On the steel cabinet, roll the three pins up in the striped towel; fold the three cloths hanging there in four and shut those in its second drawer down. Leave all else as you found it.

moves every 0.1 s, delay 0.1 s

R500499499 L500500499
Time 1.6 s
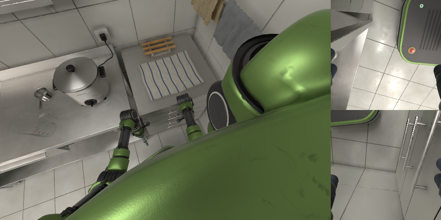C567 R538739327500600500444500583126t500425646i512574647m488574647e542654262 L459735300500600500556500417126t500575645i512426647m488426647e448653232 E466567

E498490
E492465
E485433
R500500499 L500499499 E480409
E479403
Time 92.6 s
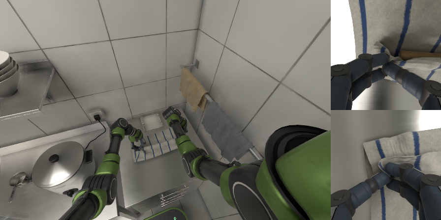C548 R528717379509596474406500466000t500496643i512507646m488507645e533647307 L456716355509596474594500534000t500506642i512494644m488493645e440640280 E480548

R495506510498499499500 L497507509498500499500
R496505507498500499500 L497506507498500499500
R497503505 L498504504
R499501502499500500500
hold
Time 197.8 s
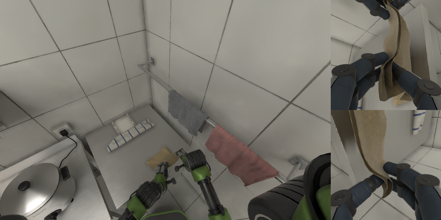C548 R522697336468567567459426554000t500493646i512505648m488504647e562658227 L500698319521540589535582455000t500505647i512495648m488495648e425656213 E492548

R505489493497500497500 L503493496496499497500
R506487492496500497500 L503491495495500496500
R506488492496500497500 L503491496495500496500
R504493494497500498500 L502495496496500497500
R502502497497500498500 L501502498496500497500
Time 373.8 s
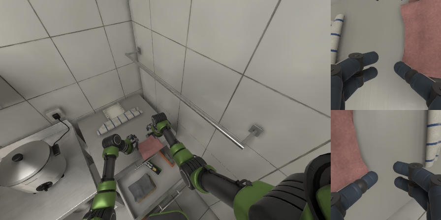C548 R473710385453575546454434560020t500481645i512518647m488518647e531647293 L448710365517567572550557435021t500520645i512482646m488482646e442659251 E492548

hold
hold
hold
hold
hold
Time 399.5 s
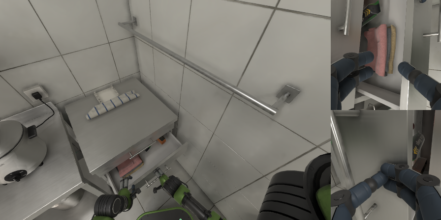C548 R484732324449553567468415542000t500494644i512502645m488503645e566659239 L453707298498567574546566441032t500525645i512476646m488476646e441645183 E492548

R476499531
R476499531
R477499531
R477499530
R478499529
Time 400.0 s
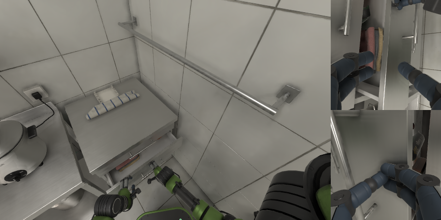C548 R476732335448553567468415542000t500494644i512502645m488503645e556661248 L453707298498567574546566441032t500525645i512476646m488476646e441645183 E492548

R479499528
R481499525
R484499522
R487499518
R489499515
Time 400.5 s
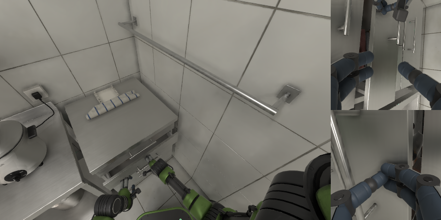C548 R468732344449553567468415542000t500494644i512502645m488503645e548661256 L453707298498567574546566441032t500525645i512476646m488476646e441645182 E492548

R490499512
R491499511
R492499511
R492499511
R492499511
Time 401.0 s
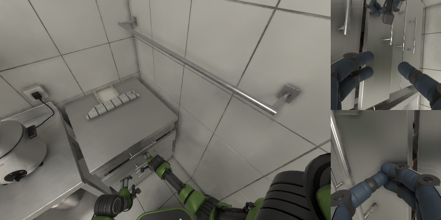C548 R465732349449553567468415542000t500494644i512502645m488503645e544660260 L453707298498567574546566441032t500525645i512476646m488476646e441645182 E492548

R492499510
R492499510
R493499508
R495499506
R497499503
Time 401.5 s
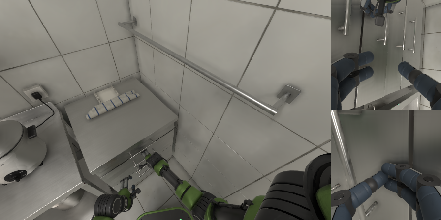C548 R462732352449553567468415542000t500494644i512503646m488504646e541659263 L453707298498567574546566441032t500525645i512476646m488476646e441645182 E492548

Ri500499500
hold
R500499500
hold
hold
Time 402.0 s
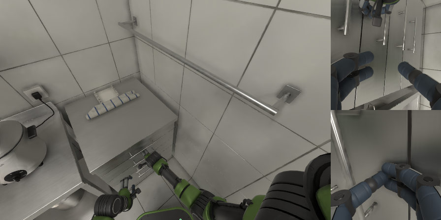C548 R461732353449553567468415542000t500495645i512503646m488504646e541659264 L453707298498567574546566441032t500525645i512476646m488476646e441645182 E492548

hold
Rt500502500i500498500
hold
Ri500498499
R501499499
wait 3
R500499501
R499499502
R498499503
R498499503
hold
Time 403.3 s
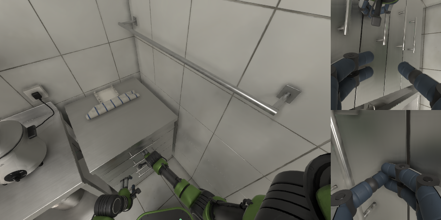C548 R461731354449553567468415542000t500495645i512502646m488503646e540659264 L453707298498567574546566441032t500525645i512476646m488476646e441645182 E492548

R498500503i500499500
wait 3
R500499500i500501500 Lt500501500
R503499496
R507499490
R512498484
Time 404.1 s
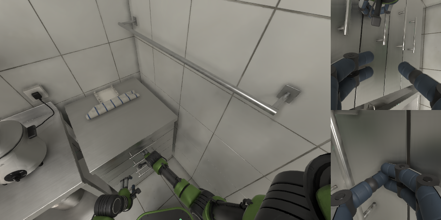C548 R462731353449553567468415542000t500495645i512504646m488504646e541659263 L453707298498567574546566441033t500526645i512476646m488476646e442645182 E492548

R516499479t500501499
R518498477i500498499
R519499476
R519498476t500501500i500499500 Lt500504500i500495500m500495500
R521496477t500488503i500512503m500513503 Lt500513500i500487500m500486500
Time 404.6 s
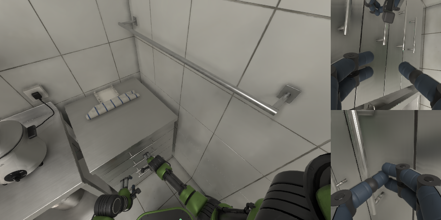C548 R469731344449553567468415542000t500495644i512503646m488504646e549661255 L453707298498567574546566441034t500527645i512475646m488475646e441645182 E492548

R523494478t500469505i500535504m500535504 Lt500521500i500479500m500479500
R526491480499500499500t500456502i500549501m500549501 Lt500526500i500474500m500474500
R528490481t500458498m500538499 Lt500522500i500477500m500477500
R529488482t500472496i500528496m500527496 Lt500514500
R529488483499500499500
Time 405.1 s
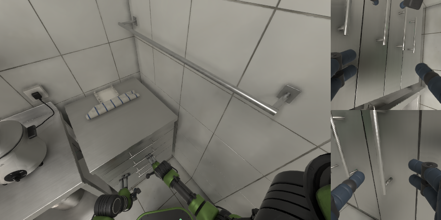C548 R477728337449554567467416543081t500450647i512548649m488549649e558661246 L453707298498567574546566441091t500555646i512447647m488447647e441645182 E492548

R530488483499500499500t500494499
R529488483498500499500
R528488484i500501500m500501500 Li500499500
R525489486499500499500
R520491489
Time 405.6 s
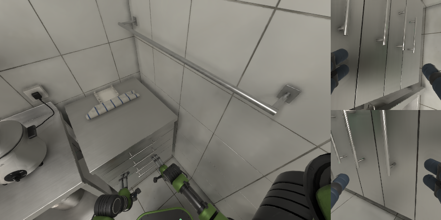C548 R489724331450556566466417545100t500441645i512558646m488558646e565659236 L453707298498567574546566441099t500559646i512442647m488442647e441645182 E492548

R514494492
hold
hold
hold
hold
